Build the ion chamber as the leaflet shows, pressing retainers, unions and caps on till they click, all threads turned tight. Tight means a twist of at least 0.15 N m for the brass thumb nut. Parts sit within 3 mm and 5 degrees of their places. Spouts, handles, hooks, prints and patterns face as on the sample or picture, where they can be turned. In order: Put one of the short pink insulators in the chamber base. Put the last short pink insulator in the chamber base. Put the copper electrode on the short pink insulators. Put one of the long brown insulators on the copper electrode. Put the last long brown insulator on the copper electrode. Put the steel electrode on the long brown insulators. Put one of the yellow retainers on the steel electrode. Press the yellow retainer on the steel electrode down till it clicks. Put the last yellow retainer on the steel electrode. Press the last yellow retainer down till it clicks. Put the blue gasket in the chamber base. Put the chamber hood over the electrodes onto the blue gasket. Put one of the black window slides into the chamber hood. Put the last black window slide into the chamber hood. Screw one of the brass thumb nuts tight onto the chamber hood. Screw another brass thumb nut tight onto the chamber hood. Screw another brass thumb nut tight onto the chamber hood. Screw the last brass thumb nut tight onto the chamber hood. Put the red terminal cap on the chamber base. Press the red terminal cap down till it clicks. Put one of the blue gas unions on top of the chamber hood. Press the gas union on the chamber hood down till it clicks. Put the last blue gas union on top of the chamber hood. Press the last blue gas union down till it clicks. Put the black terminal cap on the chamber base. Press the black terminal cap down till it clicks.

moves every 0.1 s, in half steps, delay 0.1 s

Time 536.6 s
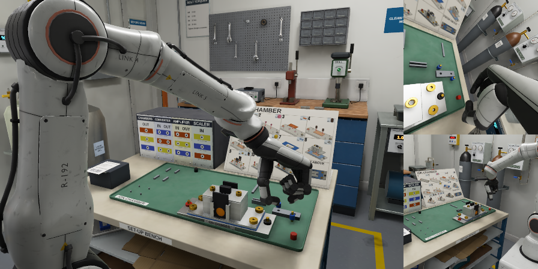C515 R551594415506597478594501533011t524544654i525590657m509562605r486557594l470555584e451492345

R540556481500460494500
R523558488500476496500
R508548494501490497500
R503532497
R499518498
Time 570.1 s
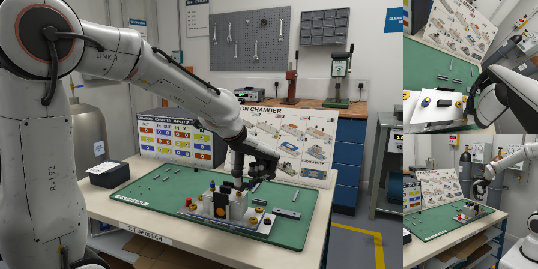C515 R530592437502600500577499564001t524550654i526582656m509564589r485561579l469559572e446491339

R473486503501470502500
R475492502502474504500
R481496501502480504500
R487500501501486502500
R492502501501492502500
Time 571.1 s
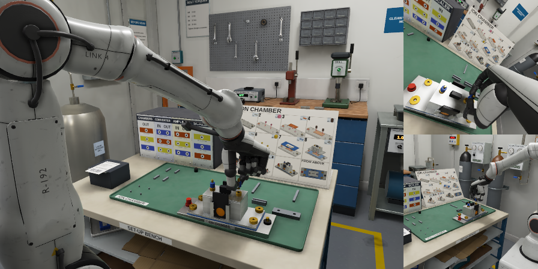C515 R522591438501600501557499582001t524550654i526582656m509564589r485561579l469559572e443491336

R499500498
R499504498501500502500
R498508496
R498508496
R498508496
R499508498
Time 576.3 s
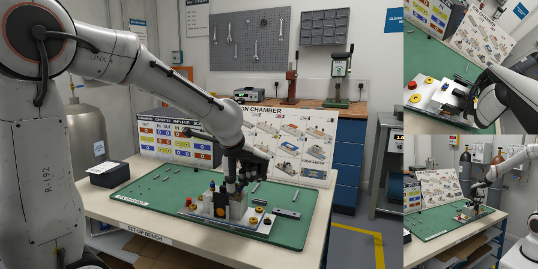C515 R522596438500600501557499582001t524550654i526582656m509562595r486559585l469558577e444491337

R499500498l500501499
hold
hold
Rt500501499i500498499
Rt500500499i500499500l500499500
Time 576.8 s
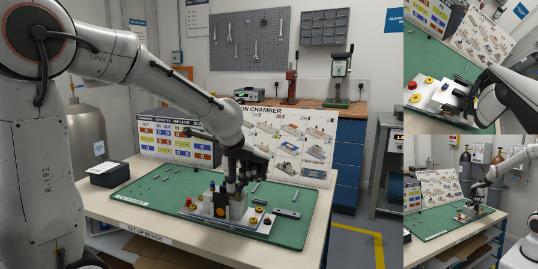C515 R522596438500600501557499582001t524550654i526582656m509563593r486559583l469558575e444491337

Rt500499500i500501500
Rt500498500i500502500
Rt500498500i500503500l501500500
Rt500498500
Rt500499500
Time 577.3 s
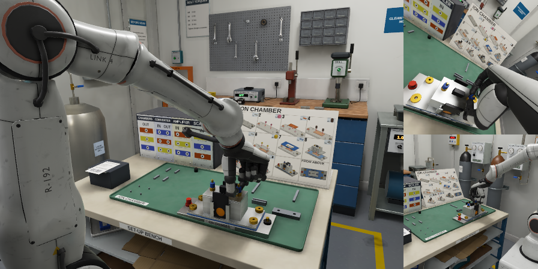C515 R522596438500600501557499582005t524547654i526585656m509563593r486559583l469558575e444491337

Ri499501500m500499506r500499503l500500502
R500496500m500499508l500500504
R500490500i500501500m500500504r500496505l500499505
R502484499m500500503r500497505l500500504
R502480499m500499505r500498504l501500502
R502482499t501505501i501495500m500500506r500502505l501499504
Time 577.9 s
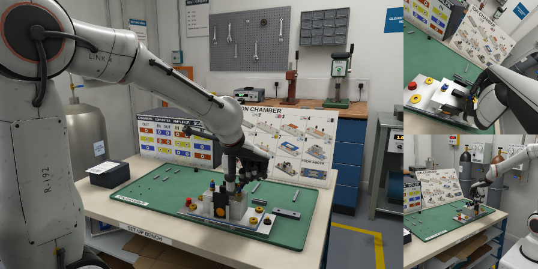C515 R522594438500600501557499582006t524547654i525586657m509562599r486556588l469557580e444491337

R502490499i500495500r500502504
Ri500495500
Rt500503500i500495500
Rt500498500i501495500
Ri500498500
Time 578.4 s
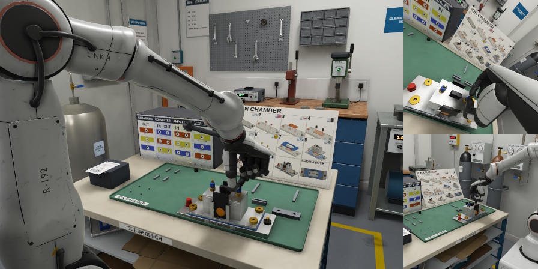C515 R522592438500600501557499582000t525551655i526581657m509562605r486557594l469556584e443491336

Rt501508495i502492495m500500498r500500498l501500499
R499502498t502518491i503485490m500499495r500500496l501501496
R499506498t503525487i504479486r500500496
R499510498t503524487m500500495r500500496l501501496
R499514498t503525487i504478486m500500495r500500496l501501497
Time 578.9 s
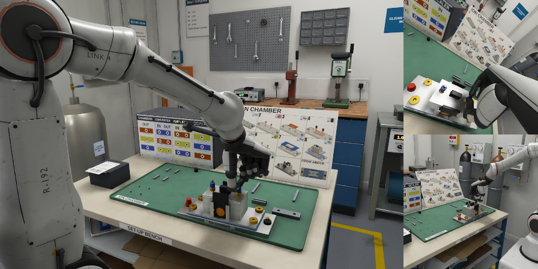C515 R523592438500600501557499582000t524550655i526579657m509561601r486557590l470557581e444491336

R499518498r500501496l501501497
R497520499m500500496r500501496l500501497
R498524496m500500496r500501496l500500497
R498530496m500500496r500501496l500501497
R497534497m500501496r499501496l500501497
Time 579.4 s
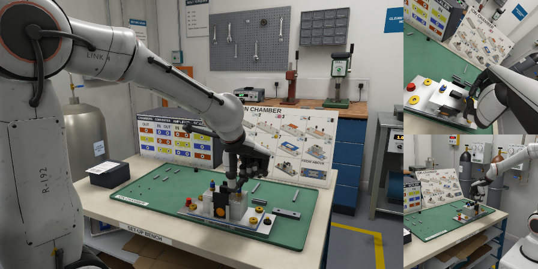C515 R523592438501600502557498582000t524550654i527580657m509562594r486558584l470558576e444491336

R497538497
R497542497m500502498r499502498l500500498
R496544495
R496548495
R501500502500500500500
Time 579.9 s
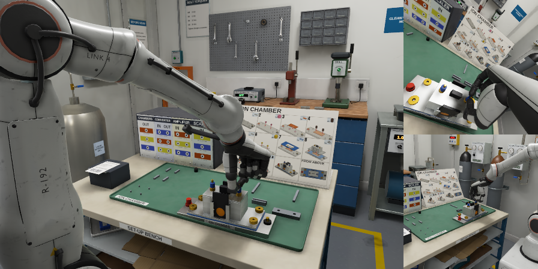C515 R523593438501600502557497582001t524549653i527579655m509564589r485560580l469559573e444491337

hold
hold
R503504501
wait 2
R503502501t502516492i502486492
Rt500503499i500497499
R501500502t500499500i500501500
Rt500498500i500502500
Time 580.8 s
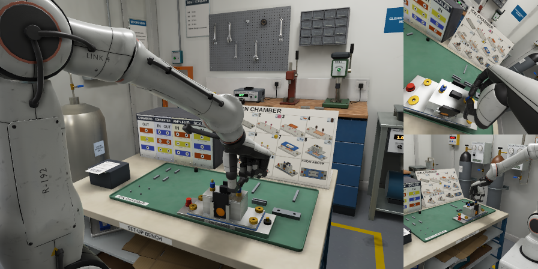C515 R523593438501600502557497582001t524549655i527578657m509564589r485560580l469559572e443491336

Rt500498500i500503500
Rt500498500i500503500
Rt500498500
hold
R500498500t500498500i499504500m500499504r500499502l500499502
R500486500t500495500i498508500m500499508r501496505l501496504
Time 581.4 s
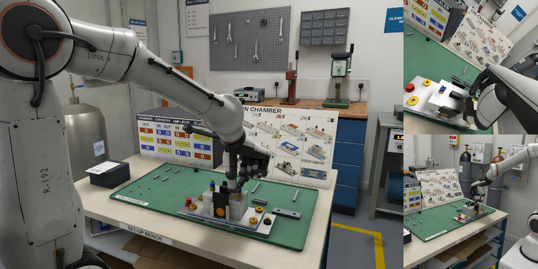C515 R523593439501600502557497582006t524546655i527582657m509564589r485560580l469559572e444491336

R498474505499496498500t501498500m500499508r501498508l500498507
R489468526498486496500i499504500m499500509r500499506l501499504
R480472551496476495500m499499508r500500504l501500503
R472486574494464492500r500500503l501500502
R468502589495456489500m500500503r500500503l500500502
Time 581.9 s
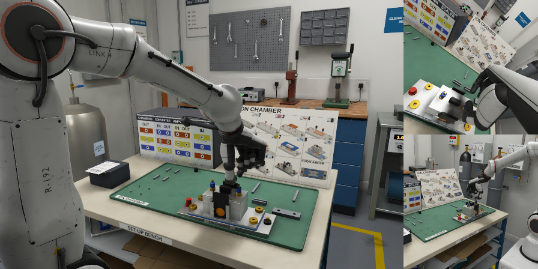C515 R521587444504600501549497587011t524543655i525590657m509562602r486557588l469556579e445491338

R464514595495454489500r500500503l500500502
R464520595497452488500r500500503l500500502
R464524595501452487500m500500501r500500503l501500502
R465524593504454488500l501500502
R464524591504456488500l501500502
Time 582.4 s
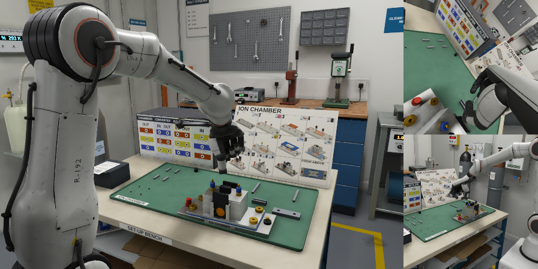C515 R512590469516599499508500600011t524544655i525590657m509562605r486557593l469556582e454494353

R464524591504454490500
R462526591506454489500
R465524593506454489500
R464524591508454488500
R466524590509454490500
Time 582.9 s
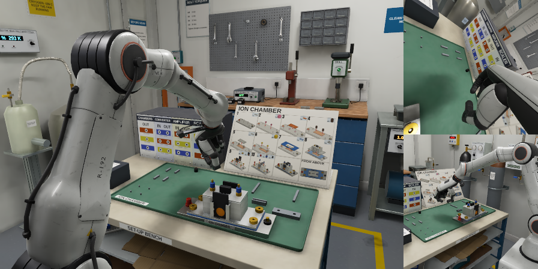C515 R503597495526596509466500594011t525544655i525590657m509561605r486557594l470556584e460501372

R467524587510454492500
R468524589511454491500
R465526588511456491500
R466524585512456493500
R474522573511462495500
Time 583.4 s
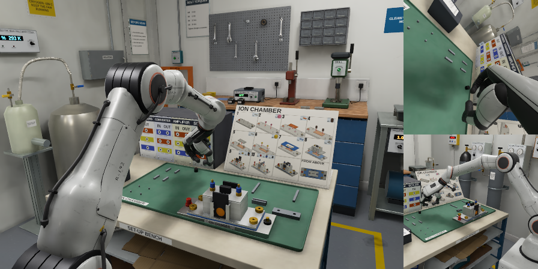C515 R494603520528592527430501571011t525544655i525590657m509561605r486557594l470556584e465514391

R481518558509470496500
R487514538507480497500
R492512523506486500500
R496506512
R500504504503498501500
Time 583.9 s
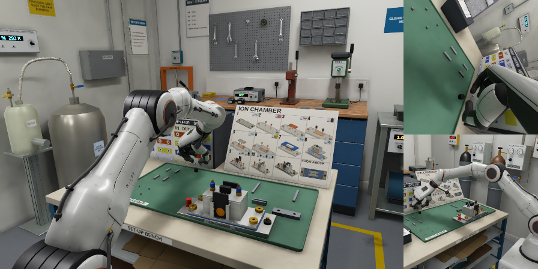C515 R488608535524589538414501551011t525544655i525590657m509561605r486557594l470556584e468528403

hold
hold
hold
hold
hold
R499512498502498499500
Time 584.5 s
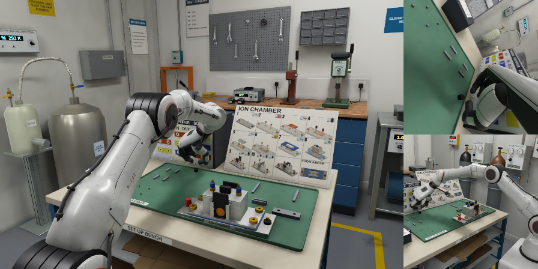C515 R488609536523589540414500551011t525544655i525590657m509561605r486557594l470556584e469529404

R498528496
R498538496
R499532498
R499522498
R499510498
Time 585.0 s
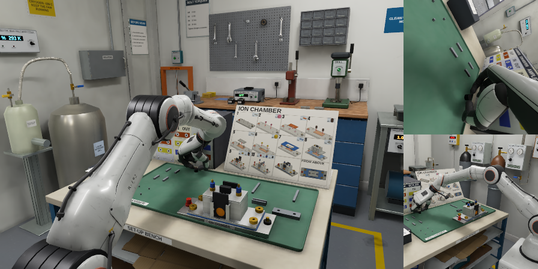C515 R488617536523589540413500550011t525544655i525590657m509561605r486557594l470556584e469531405

R501500497
hold
R501498497
Rt500503500i500497500
Rt500505500i500495500
Ri500495500
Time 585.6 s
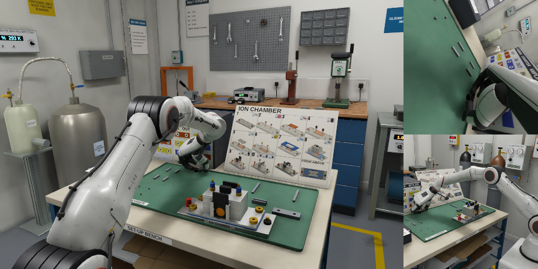C515 R488617536523589540413500550009t525545655i525589657m509561605r486557594l470556584e469531405

Rt500503500i501495500
Rt500502500i501495500
Rt500502500i501494500
Rt500500499i500498499
Rt500502497i500497497m500500496r499501496l500500497
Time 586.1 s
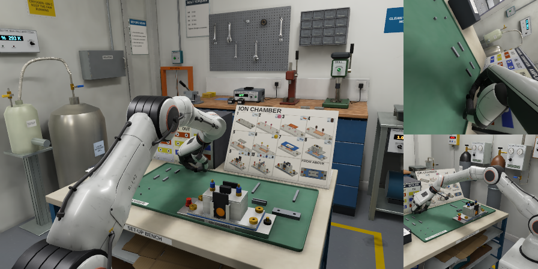C515 R488617536523589540413500550003t524548656i526583658m509561605r486557594l470556584e469531405

Rt500503497i500497497r500500496l501500496
Rt500505498i500496498m500500495r500500496
Rt500503500i500498500m500500495r500500496l501501496
Rt501502500r500500496
Rm500501496r500501497l500501497
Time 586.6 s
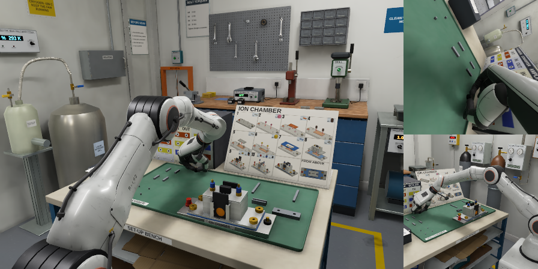C515 R488617536523589540413500550003t524549654i525583657m509562598r486557588l470557579e469531405

R499496498m500501498r499502498l500500499
R500484496
R503470492500502500500
R511456478500508500500
R517452463500514500500
